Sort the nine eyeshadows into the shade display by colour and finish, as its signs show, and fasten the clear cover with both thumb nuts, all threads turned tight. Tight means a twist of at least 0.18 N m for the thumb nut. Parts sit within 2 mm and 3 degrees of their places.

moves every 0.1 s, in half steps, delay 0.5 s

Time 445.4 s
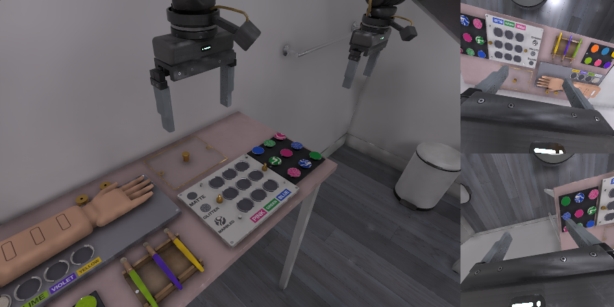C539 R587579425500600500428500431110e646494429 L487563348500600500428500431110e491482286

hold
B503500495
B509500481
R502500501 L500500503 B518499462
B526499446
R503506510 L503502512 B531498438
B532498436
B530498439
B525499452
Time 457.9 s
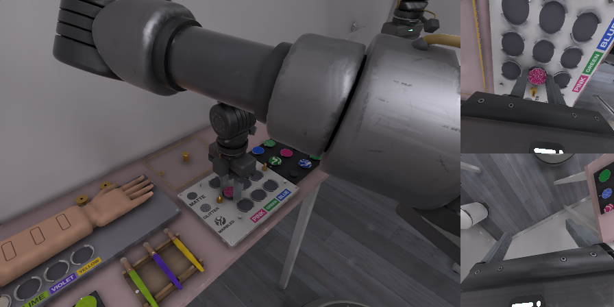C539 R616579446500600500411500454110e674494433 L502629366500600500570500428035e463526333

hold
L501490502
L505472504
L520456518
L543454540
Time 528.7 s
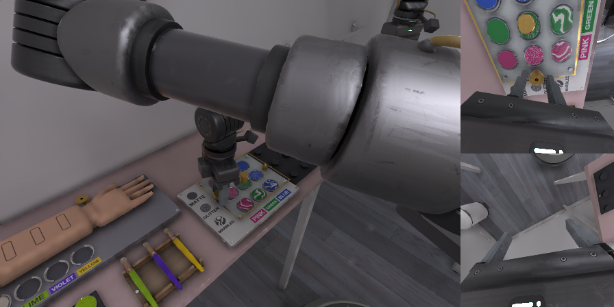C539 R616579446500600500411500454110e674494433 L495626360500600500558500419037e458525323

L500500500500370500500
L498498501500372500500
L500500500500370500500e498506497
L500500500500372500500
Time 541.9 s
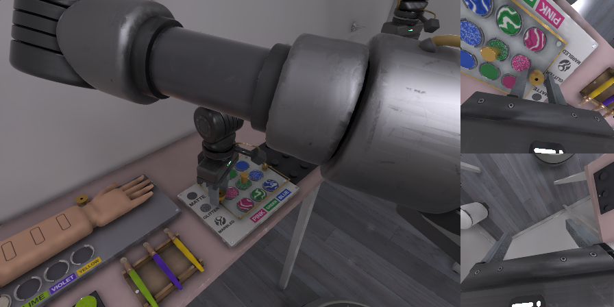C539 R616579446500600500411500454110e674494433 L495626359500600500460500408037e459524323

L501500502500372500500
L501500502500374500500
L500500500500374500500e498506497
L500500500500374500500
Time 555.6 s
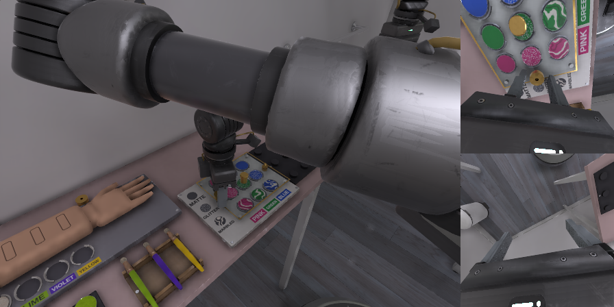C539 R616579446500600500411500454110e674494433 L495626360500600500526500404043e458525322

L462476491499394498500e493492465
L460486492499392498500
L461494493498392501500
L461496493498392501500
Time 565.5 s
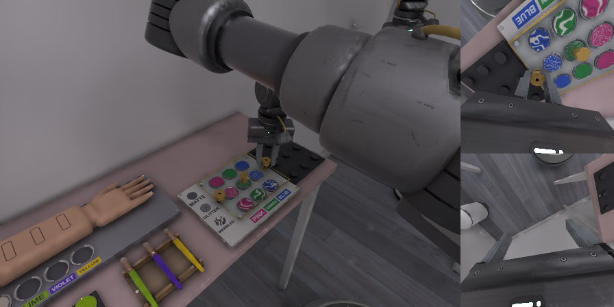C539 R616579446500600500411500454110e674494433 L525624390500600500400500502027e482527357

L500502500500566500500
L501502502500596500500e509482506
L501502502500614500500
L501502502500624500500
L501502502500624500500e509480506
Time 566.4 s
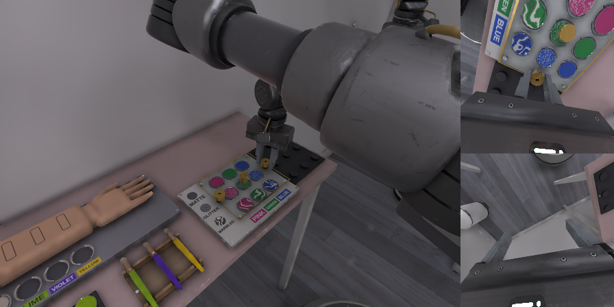C539 R616579446500600500411500454110e674494433 L525626389500600500426500568027e484525359

L502502503500624500500e514478508
L502502503500624500500e508490505
L504502502500624500500
L504502502499624498500
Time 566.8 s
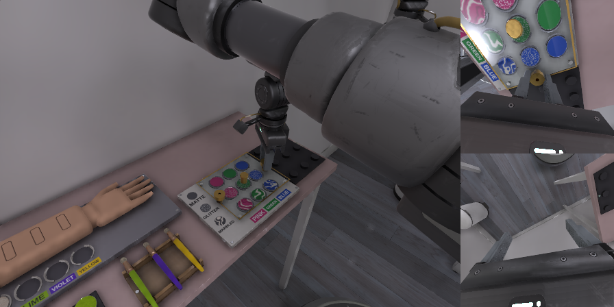C539 R616579446500600500411500454110e674494433 L525626389500600500504500600027e486520360

L504502502499624498500e497504499
L504502502502624499500
L504502502502626499500e500502500
L503502501502624499500e496508498
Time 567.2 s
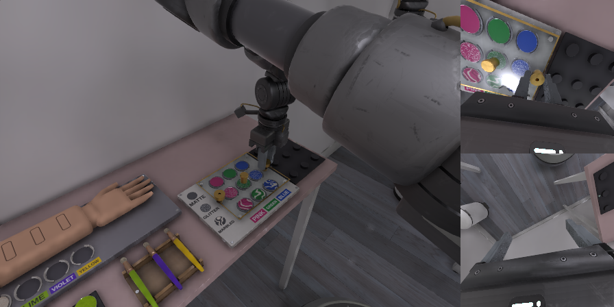C539 R616579446500600500411500454110e674494433 L525626389500600500579500561027e488518361

L503502501499626498500
L503502501499626498500e500498500
L503502501500624500500e497506499
L503502501500626500500
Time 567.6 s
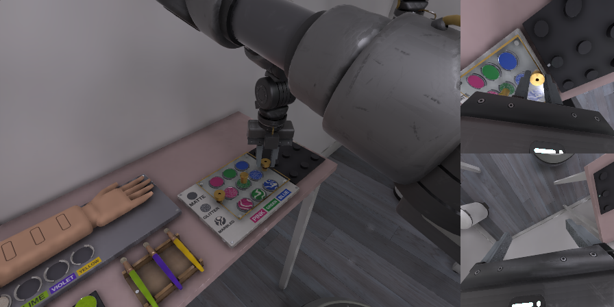C539 R616579446500600500411500454110e674494433 L525626389500600500598500479027e488517361

L503502501499626498500e497502499
L503502501499622498500e493504497
L502502499499610498500
L502502499499592498500
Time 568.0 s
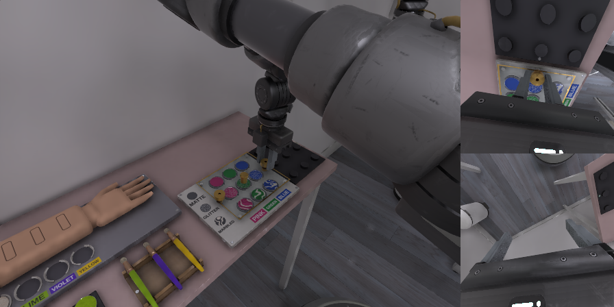C539 R616579446500600500411500454110e674494433 L525626389500600500547500412027e488518361

L502502499500556500500
hold
hold
hold
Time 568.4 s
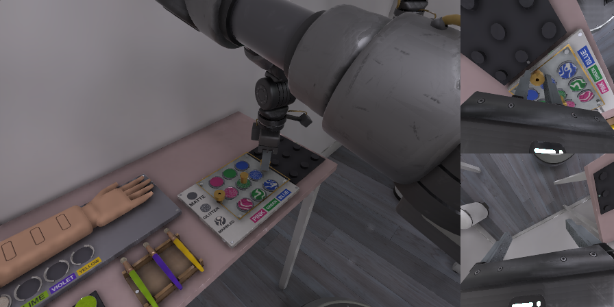C539 R616579446500600500411500454110e674494433 L525626389500600500464500407027e487518361

L502502499499500498510
hold
hold
hold
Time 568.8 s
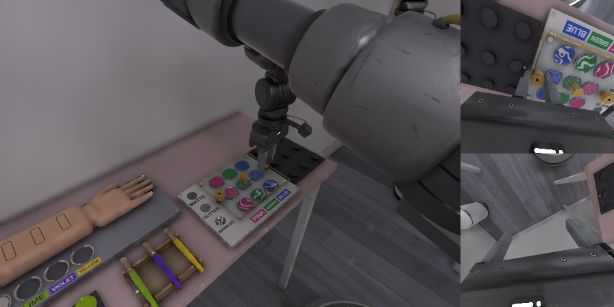C539 R616579446500600500411500454110e674494433 L525626389500600500435500424027e488517361

hold
hold
hold
hold
L500498500500480500500
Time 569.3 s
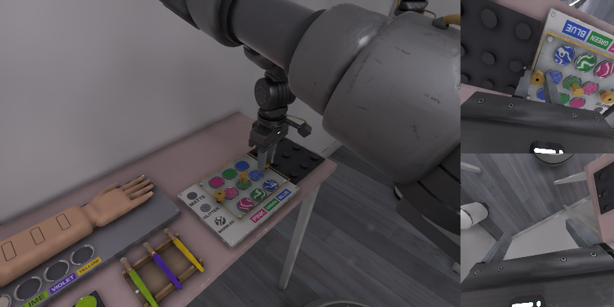C539 R616579446500600500411500454110e674494433 L525626389500600500435500424027e488517361

L500498500500448500500
L500500500500414500500
L500500500500388500500e493516497
L500500500500376500500
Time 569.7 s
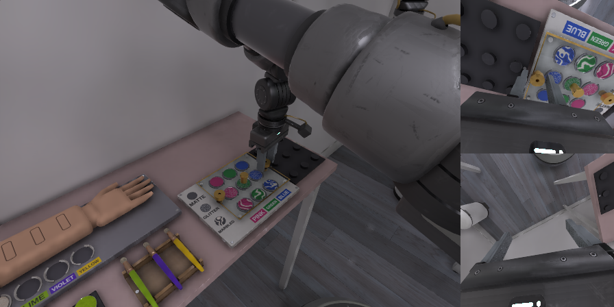C539 R616579446500600500411500454110e674494433 L526626389500600500435500424037e488517361

L501500502500372500500
L502500499500372500500
L500500500500372500500
L500500500500372500500e492516495
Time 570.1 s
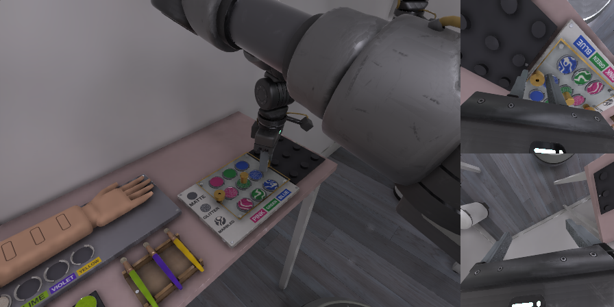C539 R616579446500600500411500454110e674494433 L526626389500600500482500402037e486520360

L500500500498372501500
L501498502498374501500
L500500500500372500500
L500500500500372500500
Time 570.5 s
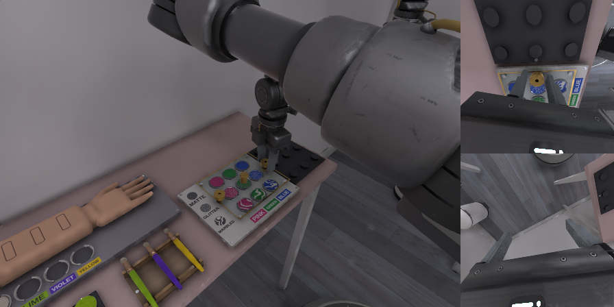C539 R616579446500600500411500454110e674494433 L526626390500600500566500425037e484524359

Re500502500 L500500500500372500500e495516496
L500500500500372500500
L500500500500372500500
L500500500498374501500e501502502
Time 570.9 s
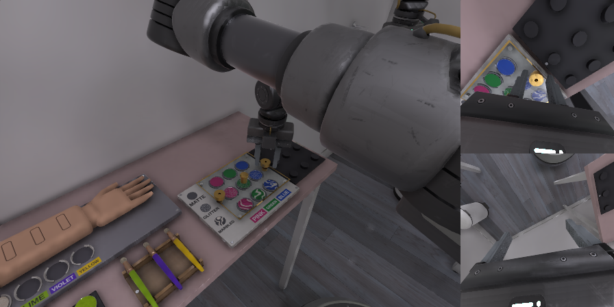C539 R616579446500600500411500454110e674494433 L526626390500600500600500505037e483528358

L498500501498372501500e503492505
L500498500500372500500
L501500497500372500500e497500499
Re500500500 L499500498500372500500e501492502
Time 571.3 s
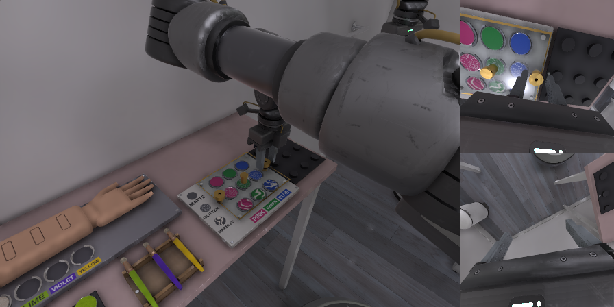C539 R616579446500600500411500454110e674494433 L526626390501600500559499581037e481532357

L498498501500372500500
L502498499500380500500e498502501
L501500497500394500500e501490502
L500500500500424500500
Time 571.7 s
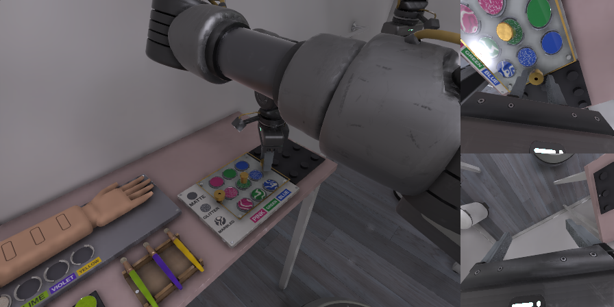C539 R616579446500600500411500454110e674494433 L526626390500600500474500596037e481532357

L500500500500462500500
hold
hold
hold
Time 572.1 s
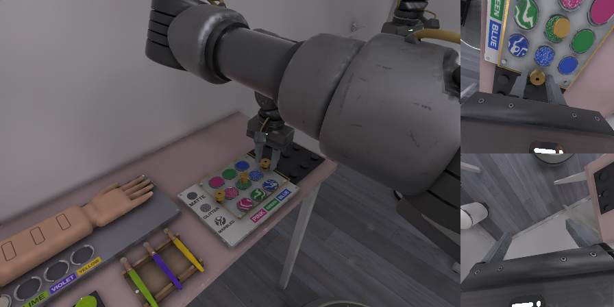C539 R616579446500600500411500454110e674494433 L525626390500600500411500546037e482531357

L500500500500500500482
hold
hold
hold
L500500500500518500500
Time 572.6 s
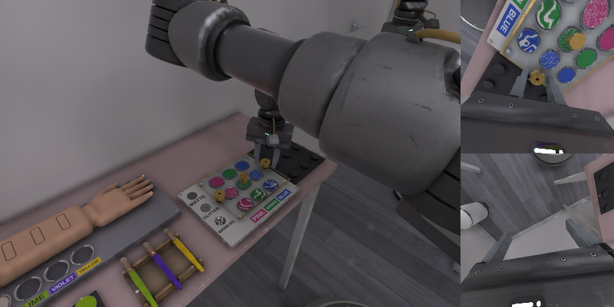C539 R616579446500600500411500454110e674494433 L525626390500600500405500530037e482531357

L500500500500552500492
L500500500500586500500e505484504
L500500500500610500500
L500500500500622500500
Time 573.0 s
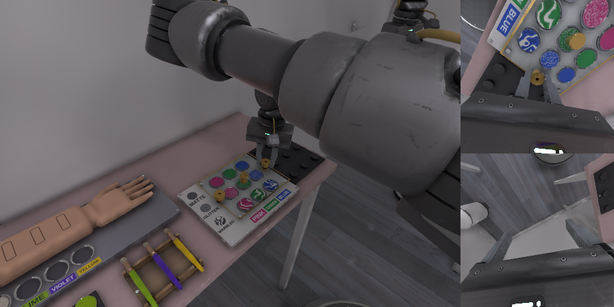C539 R616579446500600500411500454110e674494433 L525626390500600500405500530025e482531357

L501500502500626500500e509478506
L501500502500628500500
L501500502500628500500
L501500502500628500500e511478507
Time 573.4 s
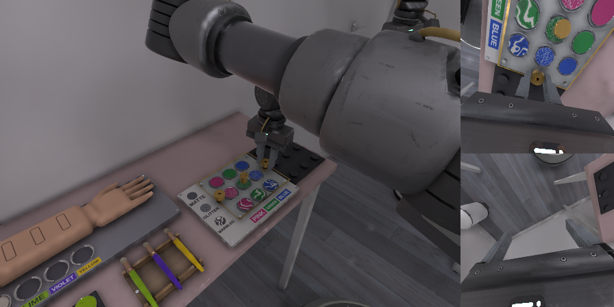C539 R616579446500600500411500454110e674494433 L525626390500600500433500574025e482528358

L501500502500630500500
L501500502500626500500
L501500502500628500500e514478508
L502500503500628500500
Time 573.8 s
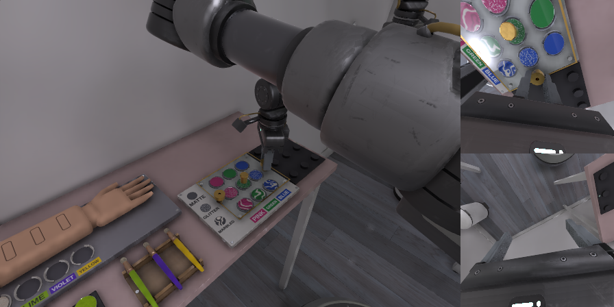C539 R616579446500600500411500454110e674494433 L526626389500600500515500599025e484524359

L502500503500630500500
L502500503500630500500e504496502
L504500502502628499500
L504500502502628499500
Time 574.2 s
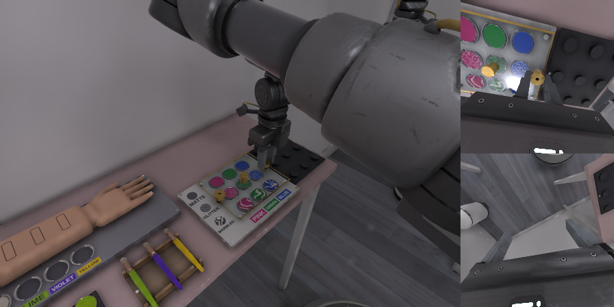C539 R616579446500600500411500454110e674494433 L525626389500600500586500551025e486520360

L504500502500628500500e501502502
L504500502500628500500
L503500501501628497500e496506498
L503500501501628497500e496504498
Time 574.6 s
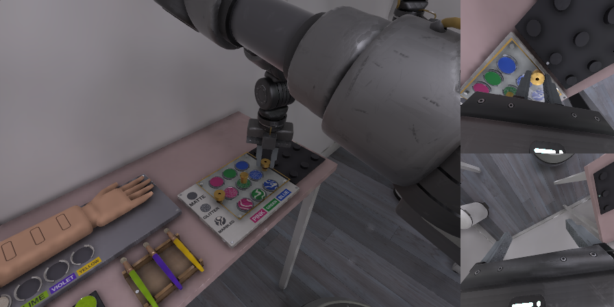C539 R616579446500600500411500454110e674494433 L525626389500600500593500464025e487518360

L503500501500628500500
L503500501500618500500
L503500501499606498500
L503500501499576498500
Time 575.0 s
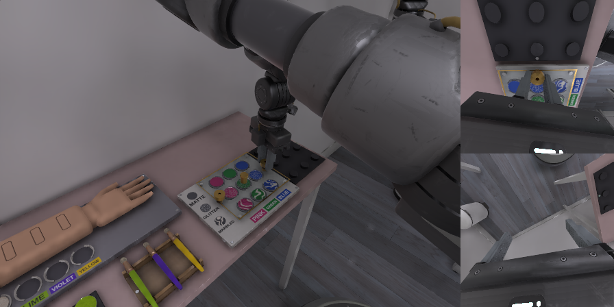C539 R616579446500600500411500454110e674494433 L525626389500600500531500405025e488517361

L502500499500538500500
hold
hold
L502500499499500498512
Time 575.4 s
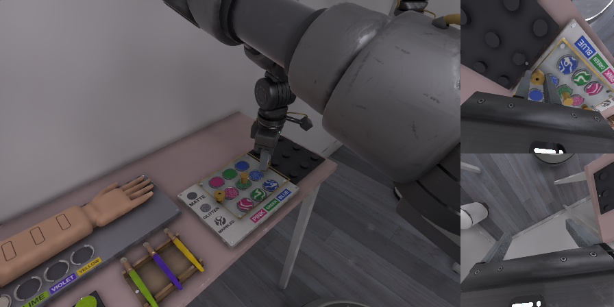C539 R616579446500600500411500454110e674494433 L525626390500600500450500413025e488516361

hold
hold
hold
L500500500500494500500
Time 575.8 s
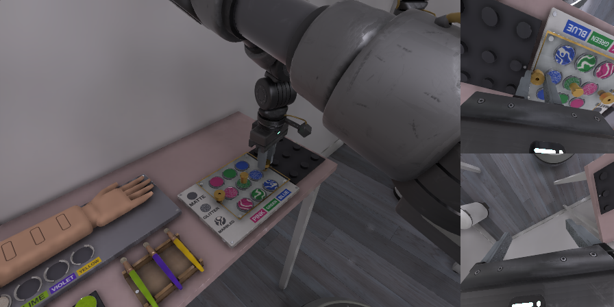C539 R616579446500600500411500454110e674494433 L525626390500600500436500423025e489515361

L500500500500464500500
L502500499500430500500
L502500499500400500500
L500500500500384500500e490518495
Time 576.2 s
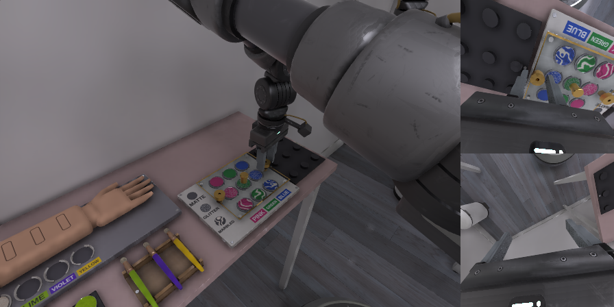C539 R616579446500600500411500454110e674494433 L525626390500600500436500423037e489515361

L500500500500376500500
L500500500500374500500
L500500500500372500500e493518497
L500500500498374501500
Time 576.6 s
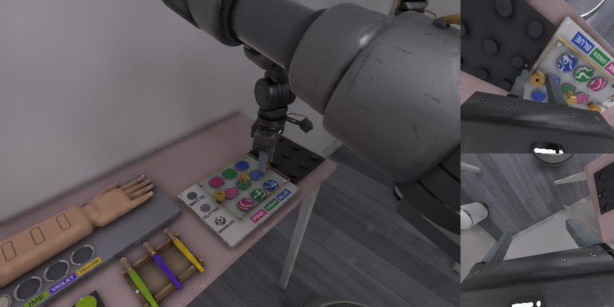C539 R616579446500600500411500454110e674494433 L526626389500600500473500404037e487518360

L500500500498372501500
L501500502500374500500
L500500500501374502500
L500500500500372500500e495516496
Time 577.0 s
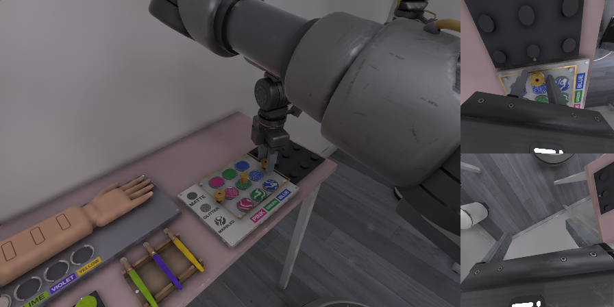C539 R616579446500600500411500454110e674494433 L526626390501600500557500418037e485522359

L500500500500372500500
L501498502500374500500
L500500500500374500500
L500502500500372500500
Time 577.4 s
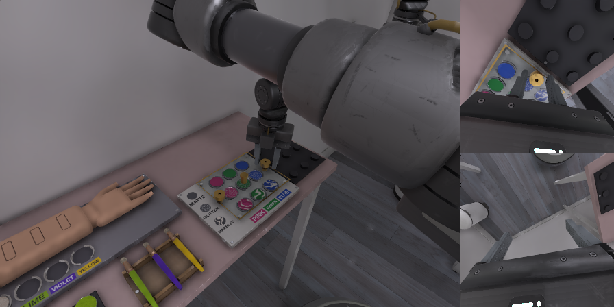C539 R616579446500600500411500454110e674494433 L526626390500600500600500492037e483526358

L500500500500372500500e495518496
L500500500498374501500e502500503
L499500498498374501500e502492503
L500498500500374500500
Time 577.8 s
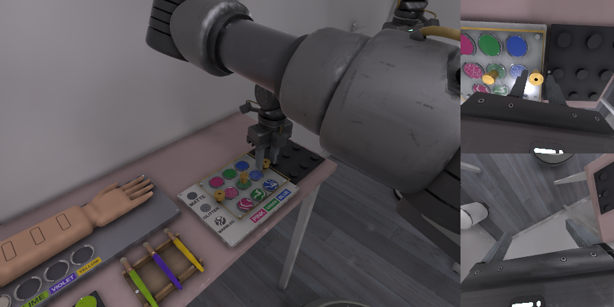C539 R616579446500600500411500454110e674494433 L526626390500600500570500572037e482530357

L500498500500376500500e497502499
L499500498500372500500e501492502
L499500498500372500500
L502500499500376500500e497510499
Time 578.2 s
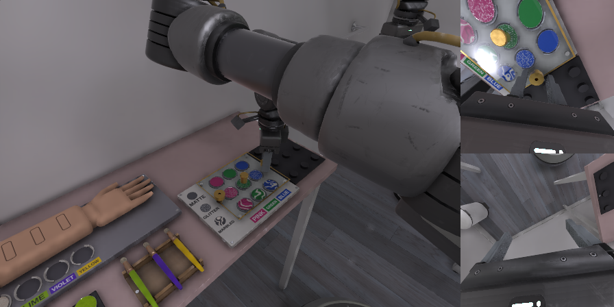C539 R616579446500600500411500454110e674494433 L525626390500600500487500599037e482531357

L500502500500388500500
L497500499500408500500
L499500498500444500500
L499500498500478500500
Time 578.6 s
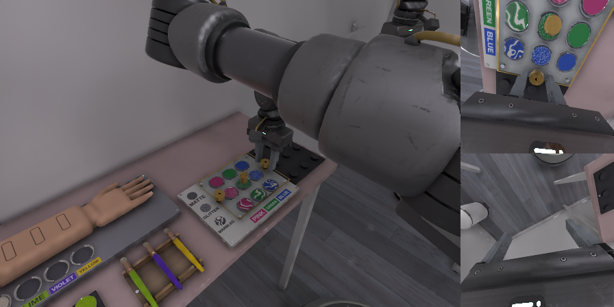C539 R616579446500600500411500454110e674494433 L525626390500600500415500553037e481531357

L501500502500496500500
hold
L502500499
hold
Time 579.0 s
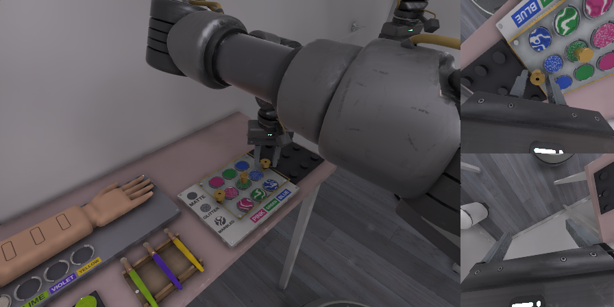C539 R616579446500600500411500454110e674494433 L525626390500600500400500492037e481534356

L499498498500500500482
hold
L500500500
hold
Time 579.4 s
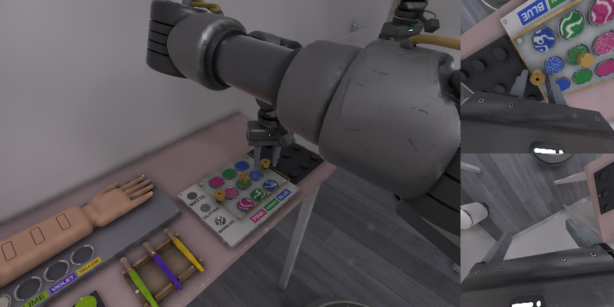C539 R616579446500600500411500454110e674494433 L525626390500600500400500490037e481534356

hold
hold
L500500500500520500492
Re501500502 L500500500500552500500e502488503
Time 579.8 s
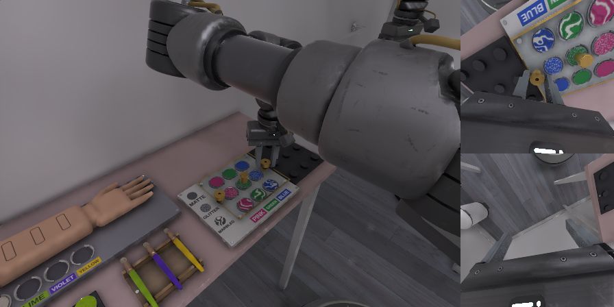C539 R616579446500600500411500454110e674494433 L525626390500600500400500490025e481534356

L500500500500586500500
L501500502500608500500
L501500502500622500500e503482505
L501500502500626500500
L501500502500628500500e506476506
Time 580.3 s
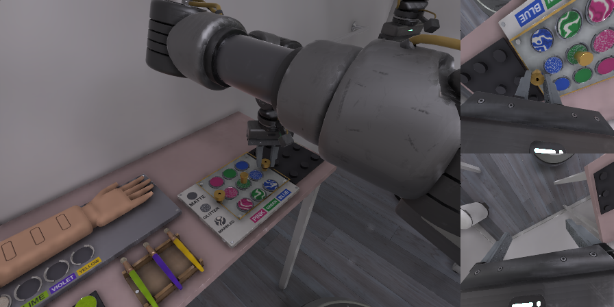C539 R616579446500600500411500454110e674494433 L525626390500600500400500506025e481534356

L501500502500626500500
L501500502500626500500
L501500502500628500500e509478506
L501500502500626500500
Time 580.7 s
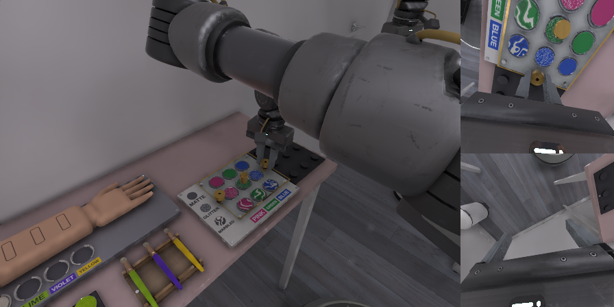C539 R616579446500600500411500454110e674495433 L525626389500600500435500576025e482530357

L501502502500626500500
L501502502500624500500e511478507
L503502501500626500500
L503502501500628500500
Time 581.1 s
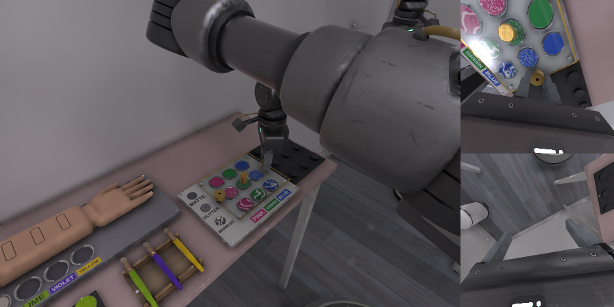C539 R616579446500600500411500454110e674494433 L525626389500600500518500598025e483526358

L503502501500628500500
L503502501500628500500e514478508
L503502501500626500500e514484508
L503502501500626500500e504498502
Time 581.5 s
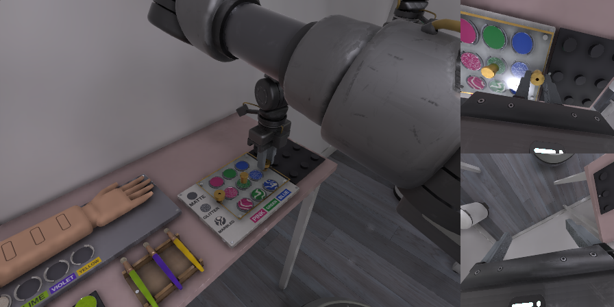C539 R616579446500600500411500454110e674494433 L525626389500600500587500549025e485521359

L503502501500626500500
L503502501500628500500e497506499
L502502499500628500500
L502502499500626500500
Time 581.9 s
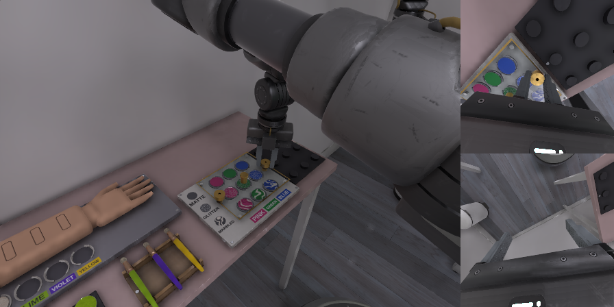C539 R616579446500600500411500454110e674495433 L525626389500600500593500463025e487518361

L502502499500628500500e497506499
L502502499500620500500
L502502499500604500500
L502502499500574500500
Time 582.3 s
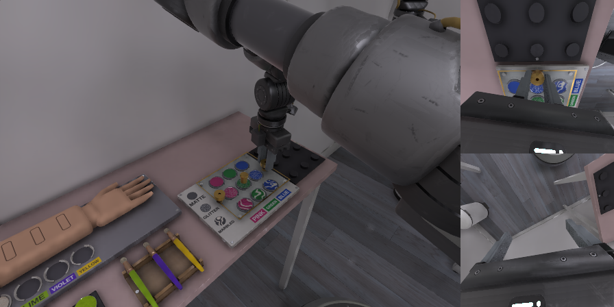C539 R616579446500600500411500454110e674495433 L525626389500600500531500405025e487518360

L502502499500538500500
hold
hold
L502502499500500500512
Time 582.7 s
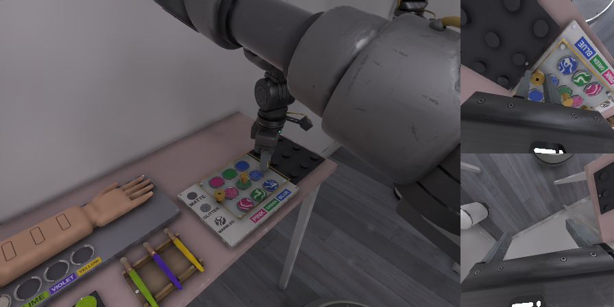C539 R616579446500600500411500454110e674494433 L525626389500600500452500412025e488517361

hold
hold
hold
L500498500500494500500
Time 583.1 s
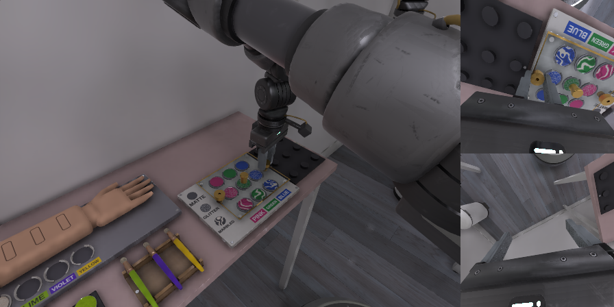C539 R616579446500600500411500454110e674494433 L525626390500600500438500422025e488517361

L500498500500464500500
L500500500500430500500
L500500500500400500500
L500500500500382500500
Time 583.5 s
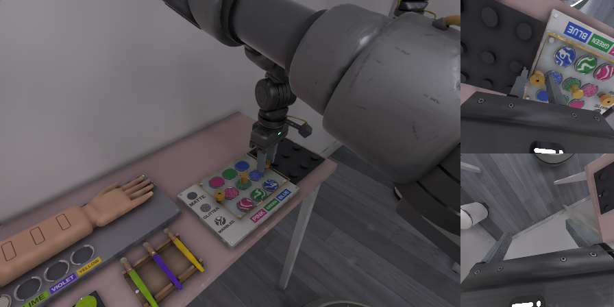C539 R616579446500600500411500454110e674494433 L526626389500600500437500422037e488517361

L500500500500376500500
L500500500500374500500e490518495
L500500500500372500500
L500500500500372500500
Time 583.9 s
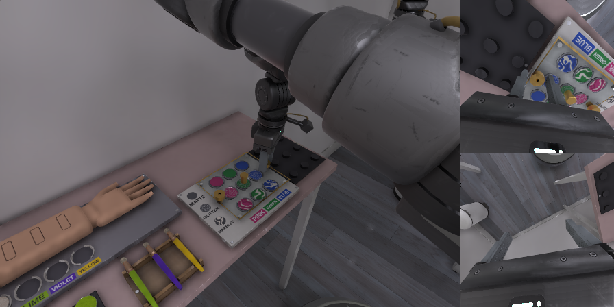C539 R616579446500600500411500454110e674494433 L526626389500600500475500403037e487519360

L502502499500374500500
L500500500501374502500e492516495
L500500500500374500500
L501498502500372500500
